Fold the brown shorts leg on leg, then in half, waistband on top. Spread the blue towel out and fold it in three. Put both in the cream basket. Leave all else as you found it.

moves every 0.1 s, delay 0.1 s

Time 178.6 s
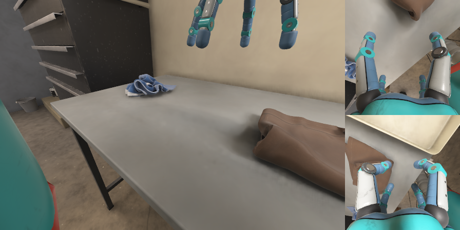C529 R594501242501600501411501454064t500461623i539500623m500539623r461500623e622464178 L520500307499600501572501431126t500573623i573500623m500427623r427500623e457450343 E543529

L505498491
R499499499
R499499499500500500500
hold
hold
B500500503
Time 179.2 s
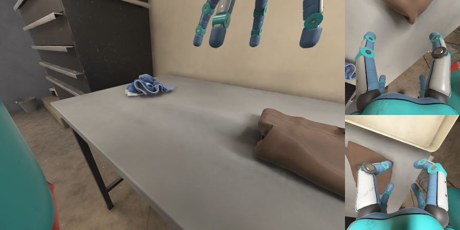C529 R593500241500600500409500459064t500461623i539500623m500539623r461500623e622463177 L522500304500600501573500432126t500573623i573500623m500427623r427500623e460450342 E543529

B499500509
B498500518
B497501526
R499498500 B497502531
L499499500 B496503538
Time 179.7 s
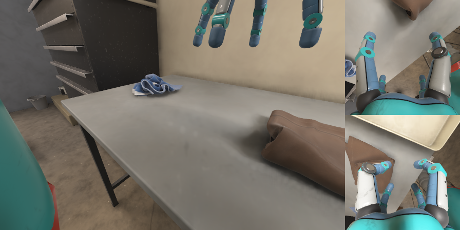C529 R593500241500600500409500459064t500461623i539500623m500539623r461500623e621463176 L522500304500600501573500432126t500573623i573500623m500427623r427500623e462450342 E543529

B495504543
R499499500 B494505550
B494506556
L500499500500499500500 B493508563
L500499501 B493510569
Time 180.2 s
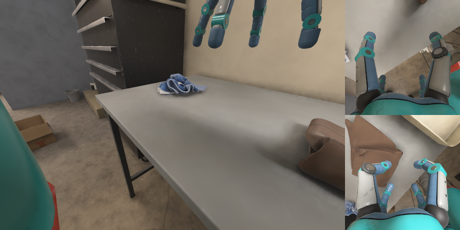C529 R593500242500600500409500459064t500461623i539500623m500539623r461500623e621463175 L522500304500600501573500432126t500573623i573500623m500427623r427500623e463450343 E543529

L499499500 B493511575
R500499501 B492513580
B492516585
B493518592
R499499501 B494520596
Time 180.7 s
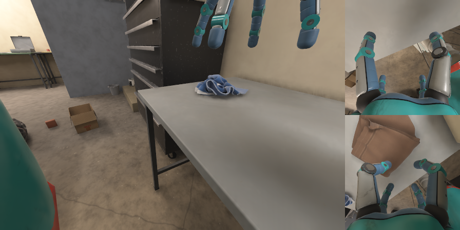C529 R593500242500600500409500459064t500461623i539500623m500539623r461500623e621463175 L522500304500600501574501432126t500573623i573500623m500427623r427500623e464451343 E543529

L499499501 B494522600
B495524601
B495527600
B494529597
B494531596
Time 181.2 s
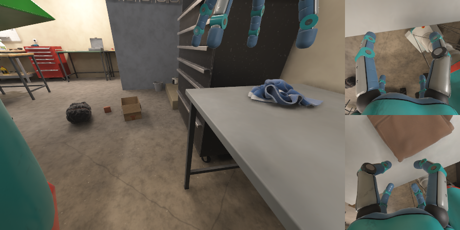C529 R593500242500600500409500459064t500461623i539500623m500539623r461500623e621463175 L521500304500600501574500432126t500573623i573500623m500427623r427500623e463450343 E543529

B494534599
B495536595
B494539590
B494542582
B494544578
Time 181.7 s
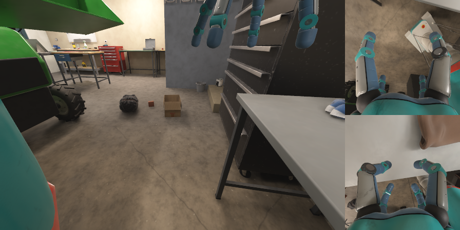C529 R593500242500600500409500459064t500461623i539500623m500539623r461500623e621463175 L521500304500600501574500432126t500573623i573500623m500427623r427500623e463450343 E543529

B494546578
B494549569
B494551561
B494554553
B494556548
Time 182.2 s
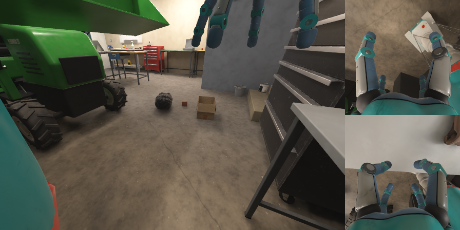C529 R593500242500600500409500459064t500461623i539500623m500539623r461500623e621463176 L521500304500600501574500432126t500573623i573500623m500427623r427500623e462450343 E543529

B494558545
B494560537
R500499499 L501499500 B495562526
B495563523
B495565516
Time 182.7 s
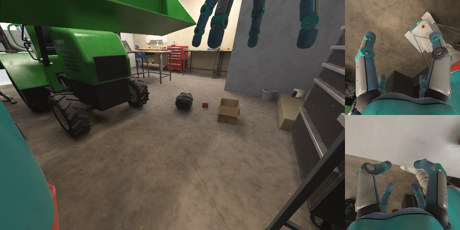C529 R593500242500600500409500459064t500461623i539500623m500539623r461500623e621463176 L522500304500600501574501432126t500573623i573500623m500427623r427500623e462450342 E543529

B495566505
L500498498500501500500 B495566505
hold
hold
hold
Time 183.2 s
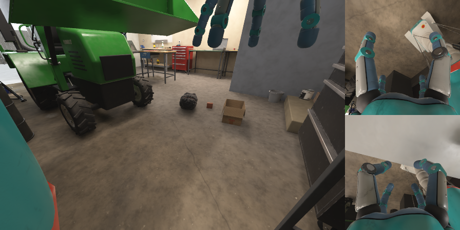C529 R593500242500600500409500459064t500461623i539500623m500539623r461500623e622463178 L522500304500600500573500432126t500573623i573500623m500427623r427500623e460450342 E543529

B500500500
B504500500
B510500507
B519500510
B532501491
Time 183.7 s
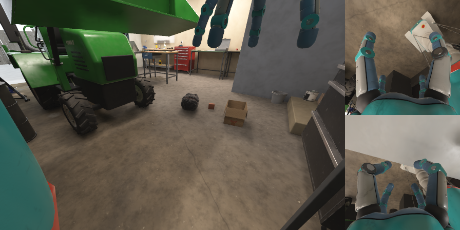C529 R593500242500600500409500459064t500461623i539500623m500539623r461500623e621463176 L522500304500600501573500432126t500573623i573500623m500427623r427500623e460451341 E543529

B543500486
B551500486
B558499487
B562499488
B564498489
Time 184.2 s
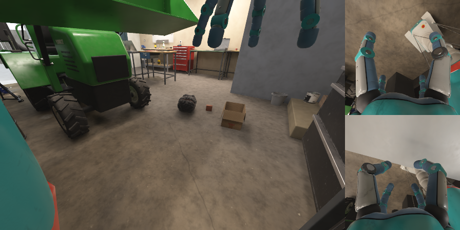C529 R593500242500600500409500459064t500461623i539500623m500539623r461500623e620463175 L522500304500600500573500432126t500573623i573500623m500427623r427500623e458451339 E543529

B563498490
B559497493
B553497495
B546497499
B536497502
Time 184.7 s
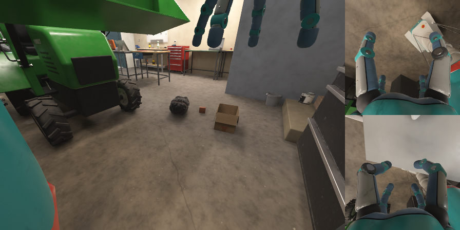C529 R593500242500600500409500459064t500461623i539500623m500539623r461500623e620463176 L522500304500600500573500432126t500573623i573500623m500427623r427500623e458450340 E543529

B525497503
B513496505
B504496501
B501497491
B500497475
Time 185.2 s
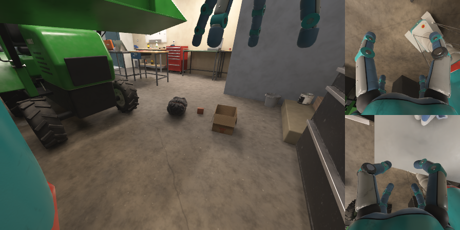C529 R593500242500600500409500459064t500461623i539500623m500539623r461500623e622463178 L522500304500600500573500432126t500573623i573500623m500427623r427500623e460450342 E543529

B499496459
R500499498 L501499499 B499495447
B499493439
B500491432
R500499499 L500499499 B500489427
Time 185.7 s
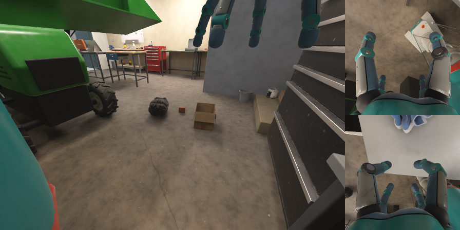C529 R593500242500600500409500459064t500461623i539500623m500539623r461500623e623463181 L522500304500600500573500432126t500573623i573500623m500427623r427500623e457451341 E543529

B501487428
B502484429
B502482431
R501499500 L501499500 B503480438
B504477445
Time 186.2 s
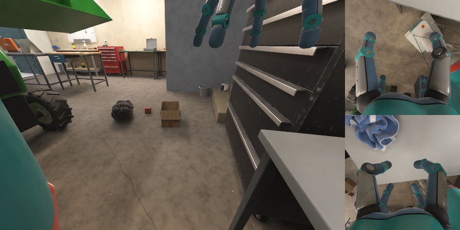C529 R593500241500600500409500459064t500461623i539500623m500539623r461500623e623463181 L522500304500600500573500432126t500573623i573500623m500427623r427500623e457451341 E543529

B504475459
B503473475
R498498501 L497499500 B502472483
B501471490
hold
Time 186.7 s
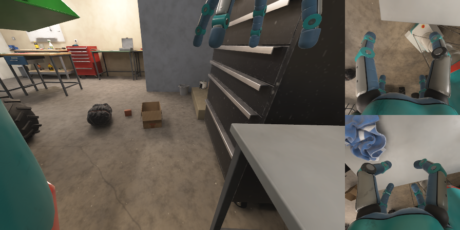C529 R593500241500600500409500459064t500461623i539500623m500539623r461500623e622463177 L522500304500600500573500432126t500573623i573500623m500427623r427500623e460450342 E543529

R499499500
hold
L499498499
hold
hold
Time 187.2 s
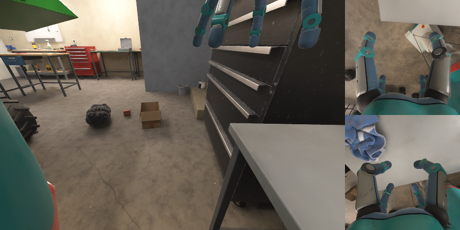C529 R593500242500600500409500459064t500461623i539500623m500539623r461500623e622463178 L522500304500600500573500432126t500573623i573500623m500427623r427500623e460450342 E543529

hold
B500500500 E494500
E474500
E444500
E410500
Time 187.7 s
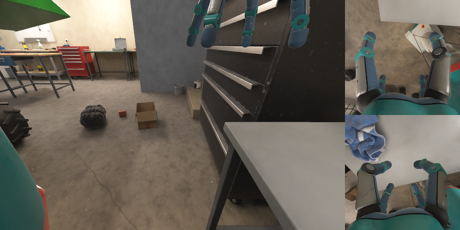C529 R592500247500600500411500454064t500461623i539500623m500539623r461500623e625463185 L517500305500600500577500436126t500573623i573500623m500427623r427500623e454450339 E540529

E382500
E364500
E358500
E365500
E384500
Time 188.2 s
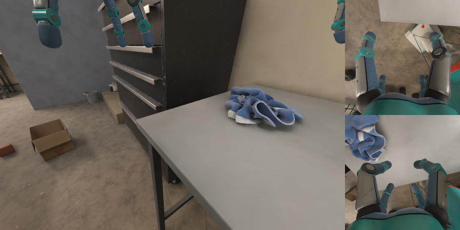C529 R560500301500600500459500409064t500461623i539500623m500539623r461500623e623463272 L465500301500600500600500497126t500573623i573500623m500427623r427500623e394450288 E501529

E414500
E450500
hold
hold
hold
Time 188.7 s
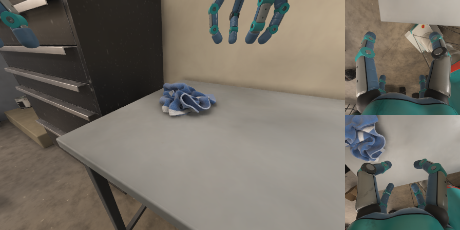C529 R528500319500600500495500400064t500461623i539500623m500539623r461500623e598463315 L440500284500600500594500534126t500573623i573500623m500427623r427500623e378450246 E480529

hold
hold
hold
R500503507
R501507516
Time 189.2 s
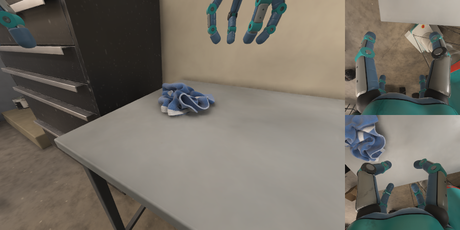C529 R528500319500600500495500400064t500461623i539500623m500539623r461500623e598463315 L440500284500600500594500534126t500573623i573500623m500427623r427500623e378450246 E480529

R502510521 L500499499
R502511524500501501500
R501512526
R502513528499501501500
R503514531
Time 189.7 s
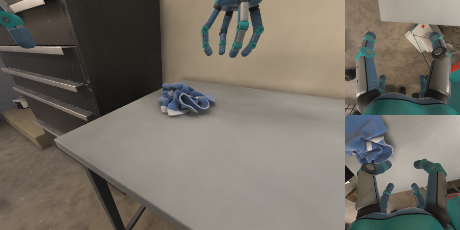C529 R529507333499600499494499400064t500461623i539500623m500539623r461500623e598467316 L440500284500600500594500534126t500573623i573500623m500427623r427500623e378450246 E480529

R502516533500501501500
R502516534
R503516534500501501500
R503517534500501501500
R502517535500501501500
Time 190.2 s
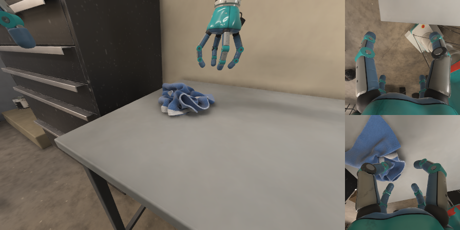C529 R530517352498600497492497400064t500461623i539500623m500539623r461500623e594473318 L440500284500600500594500534126t500573623i573500623m500427623r427500623e378450246 E480529

R503515534500501501500
R503515533
R502515532501501501500 L501498499
R502513530500501501500
R502512527500501500500
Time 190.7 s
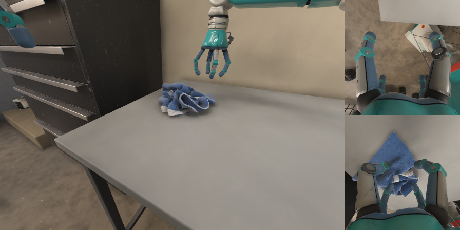C529 R531527370496600497491496400064t500461623i539500623m500539623r461500623e585477321 L440500284500600500594500534126t500573623i573500623m500427623r427500623e378450246 E480529

R502511524500501500500
R502510522
R501507518
R500503510
hold
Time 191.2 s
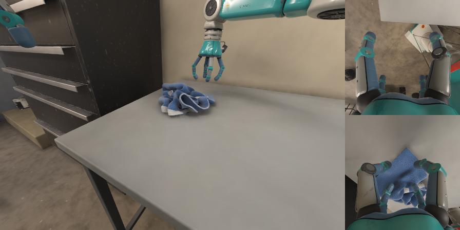C529 R532532382496600496490495401064t500461623i539500623m500539623r461500623e573479323 L440500284500600500594500534126t500573623i573500623m500427623r427500623e378450246 E480529

R501499499
hold
hold
hold
R502507497500501501500
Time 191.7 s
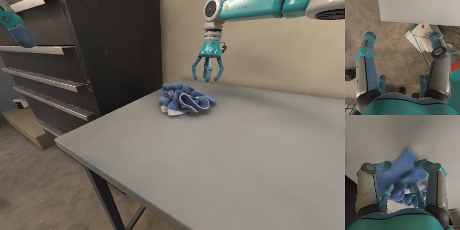C529 R532533383496600496490496401064t500461623i539500623m500539623r461500623e572480323 L440500284500600500594500534126t500573623i573500623m500427623r427500623e378450246 E480529

R503516495
R504520495499500501500
R504519495
R504519494
R504518494500500501500
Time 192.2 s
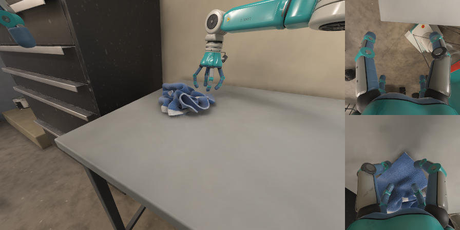C529 R534542380494600495490495401064t500461623i539500623m500539623r461500623e575484322 L440500284500600500594500534126t500573623i573500623m500427623r427500623e378450246 E480529

R502513496
R501507499
R500504500
R500504499
R500504499
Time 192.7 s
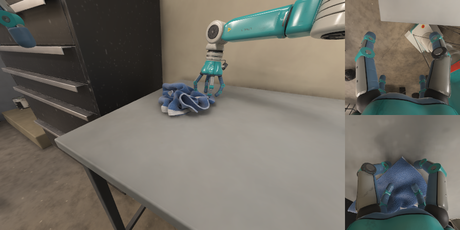C529 R535549379494600495490495401064t500461623i539500623m500539623r461500623e577488322 L440500284500600500594500534126t500573623i573500623m500427623r427500623e378450246 E480529

R500503499
R501502499
hold
Ri500500501
hold
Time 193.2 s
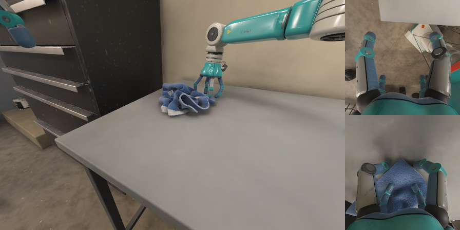C529 R535550379494600495490495401064t500461623i539500622m500539623r461500623e577488322 L440500284500600500594500534126t500573623i573500623m500427623r427500623e378450246 E480529

Rt500504500i497500501m500496500r504500500
R499501499i496500500r505500500
R498502498t500504500m500496500
Rt500504500i496500500m500496500r505500500
R498501498499500501500t500504500i496500501m500496500r505500500
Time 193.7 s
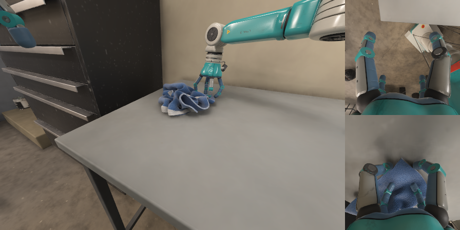C529 R534550379494600495490495401057t500465623i537500622m500536623r465500623e576488322 L440500284500600500594500534126t500573623i573500623m500427623r427500623e378450246 E480529

R498501497t500504500m500496500
Rt500504500i496500500m500496500r505500500
R498502497499500502500t500504500i496500500m500496500r505500500
Rt500504500i496500500m500496500
R498501498t500504500i496500501m500496501r505500500
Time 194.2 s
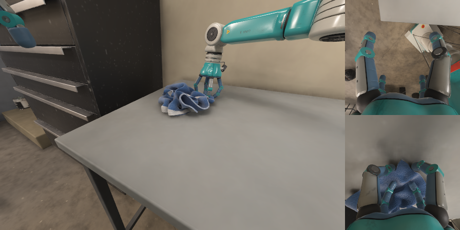C529 R534550379493600494490493401046t500471623i533500622m500530623r472500623e576489322 L440500284500600500594500534126t500573623i573500623m500427623r427500623e378450246 E480529

R498501497499500502500t500504500m500496500r505500500
R498501497t500504500i497500501m500496500
R498502498499500502500t500504500i496500500m500495500r505500500
R498502497498500502500t500504500r505500500
R498502497498500502500t500504500i496500500m500495500r505500500
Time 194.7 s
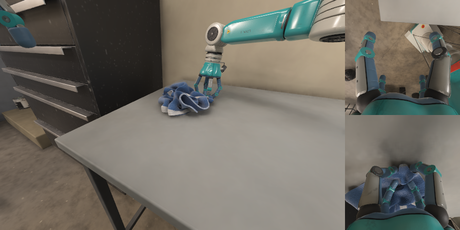C529 R533550378491599493490492401034t500477623i529500622m500525623r478500623e577489322 L440500284500600500594500534126t500573623i573500623m500427623r427500623e378450246 E480529

R498502498498500502500t500504500i497500501m500495500r505500500
R498502497498500502500t500504500i497500501m500495500r505500500
R498502497498500503500t500504500i497500501m500495500r505500500
R498502497498500503500t500505500i497500501m500494500r506500500
R499502498498500503500t500505500i496500501m500494500r506500500
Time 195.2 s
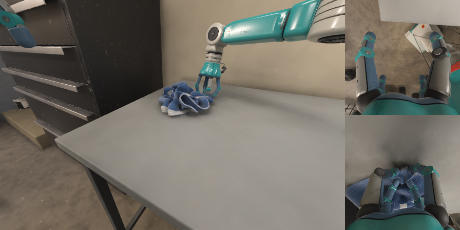C529 R532550377487599490490488401024t500483623i525500622m500520624r484500624e576489321 L440500284500600500594500534126t500573623i573500623m500427623r427500623e378450246 E480529

R498502498498499503500t500505500m500493500r506500500
Rt500506500i496500501m500492499r507500500
R499503498t500506499i495500500m500491498r507500499
Rt500507499m500490498r508500499
Rt500506500i494500500m500495498r509500500
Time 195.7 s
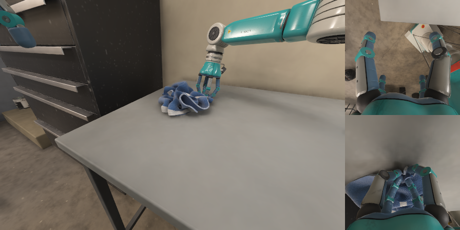C529 R531549377485598488491487401015t500488624i523500623m500516625r489500625e576490322 L440500284500600500594500534126t500573623i573500623m500427623r427500623e378450246 E480529

Rt500501499r510500500
Ri493500499
Ri492500499r504500496
Ri492500499
Rt500507497i489500495m500486494r515500493
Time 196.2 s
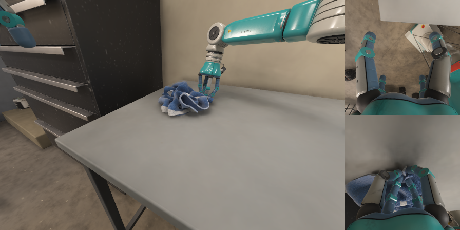C529 R531549377484598488491487401015t500489623i520500625m500517625r492500627e576490322 L440500284500600500594500534126t500573623i573500623m500427623r427500623e378450246 E480529

Rt500516491i477500487m500473484r530500483
Rt500523484i466500476m500463472r541500469
R501502499t500521484i465500474m500461469r541500464
R502500499t500518486i467500475r541500464
R502498499
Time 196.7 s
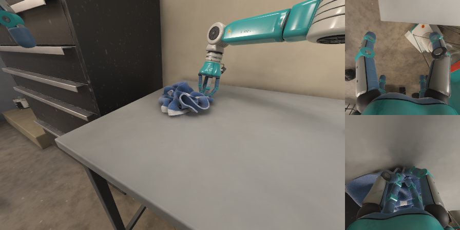C529 R531549377484598488491486401005t500496620i515500623m500515625r495500626e576489322 L440500284500600500594500534126t500573623i573500623m500427623r427500623e378450246 E480529

R501497499
R501495499
R501494499t500515488i471500479m500465473r539500468
R500494499t500510494i479500487m500472482r531500479
R500493499t500505497i485500492m500479488r524500486
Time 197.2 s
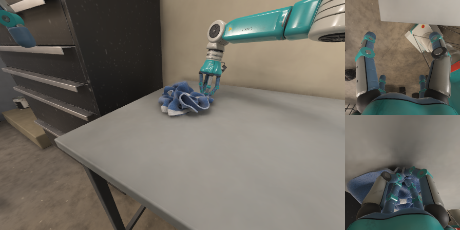C529 R531547377484598488491486401005t500496620i515500622m500515625r495500627e576489321 L440500284500600500594500534126t500573623i573500623m500427623r427500623e378450246 E480529

R501488498
R501483496t500506496m500478487
R501480495
R502480495
R502480496
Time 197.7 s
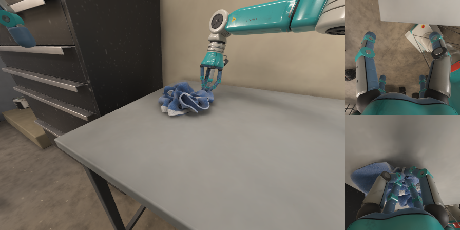C529 R532540375484598488491486401006t500496621i516500623m500515625r495500627e579486321 L440500284500600500594500534126t500573623i573500623m500427623r427500623e378450246 E480529

R502481496
R502481495
R502481495
R502481495
R502481496
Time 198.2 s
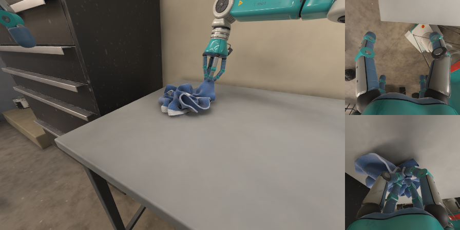C529 R533530373484598488491486401006t500496621i516500623m500515625r495500627e583481321 L440500284500600500594500534126t500573623i573500623m500427623r427500623e378450246 E480529

R502481496
R501482496
R501488497
hold
hold
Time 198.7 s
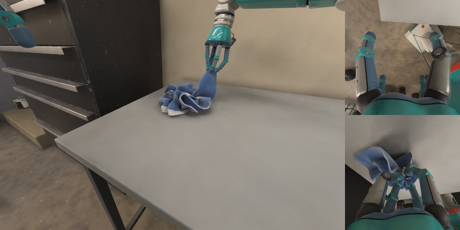C529 R533523372484598488491486401006t500496621i516500623m500515625r495500627e585477321 L440500284500600500594500534126t500573623i573500623m500427623r427500623e378450246 E480529

R500499499
hold
hold
hold
hold
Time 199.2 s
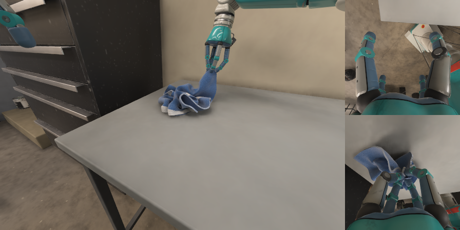C529 R533523372484598488491486401006t500496621i516500623m500515625r495500627e584477321 L440500284500600500594500534126t500573623i573500623m500427623r427500623e378450246 E480529

R503487495502499499500
R506476490505498498500
R507472488506498499500
R506473488505498499500
R506474489505497499500
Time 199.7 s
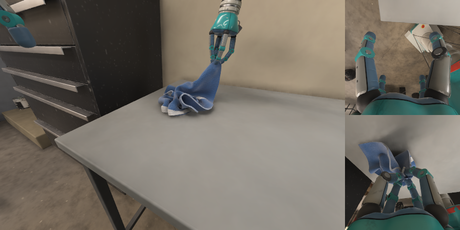C529 R535514368486599494493493400006t500495621i516500623m500515625r495500627e590474320 L440500284500600500594500534126t500573623i573500623m500427623r427500623e378450246 E480529

R506473489505497498500
R507473489505497498500
R506473489506497499500
R506473489506497499500
R506473489505498499500
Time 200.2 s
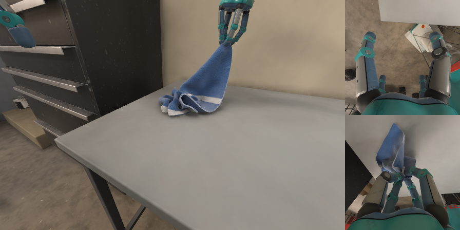C529 R539500363489599504499504400006t500495621i516500623m500515625r495500627e597467316 L440500284500600500594500534126t500573623i573500623m500427623r427500623e378450246 E480529

R506474489505498499500
R506474488505497498500
R507473488505497498500
R506473489506497499500
R506473489506498499500
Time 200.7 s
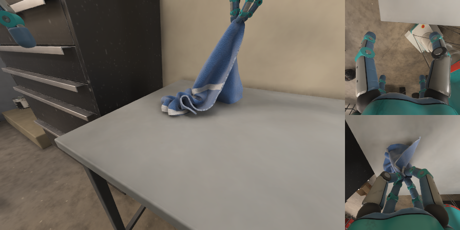C529 R542486358491599514503514401006t500495621i516500623m500515625r495500627e601460313 L440500284500600500594500534126t500573623i573500623m500427623r427500623e378450246 E480529

R507473489505498498500e507485492
R508476486506497497500e510483489
R510479483506497496500e511484488
R510480482506497496500
R510480483506497496500e510487488
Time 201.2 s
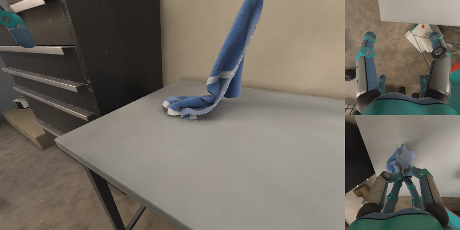C529 R546473351495597524509525404006t500495621i516500623m500515625r495500627e606452308 L440500284500600500594500534126t500573623i573500623m500427623r427500623e378450246 E480529

R510480483507497495500e510484486
R511479482507497495500
R511479482506497496500m500478488
R511480483506498496500e508490488
R510480483506498495500e508488487
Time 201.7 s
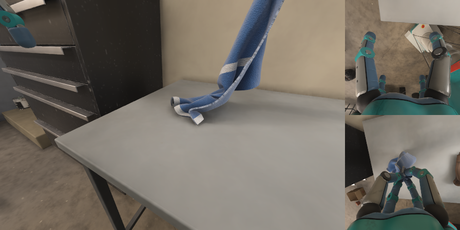C529 R552462342501593536517536408006t500495621i516500623m500515625r495500627e611445301 L440500284500600500594500534126t500573623i573500623m500427623r427500623e378450246 E480529

R510480482506497495500t500508495i483500490m500477486r526500484e507489487
R510480482507497495500t500511493i479500488m500473483r530500480e508490487
R511480483507497495500t500513491i476500485m500470480r534500476e508490486
R510480483506497496500t500515489i473500482m500467477r537500472
R510480482506497496500t500517487i471500479m500465473r540500467
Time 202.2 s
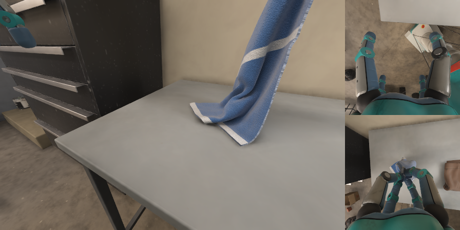C529 R558452333507587548525545414006t500496620i514500622m500514624r495500627e616439294 L440500284500600500594500534126t500573623i573500623m500427623r427500623e378450246 E480529

R511479482507497495500t500519486i469500477m500462470r542500463e506493488
R511480482507498495500e506491486
R510480482506498495500e507490484
R510480483506497495500t500518486e507489481
R511479483506497496500e508489479
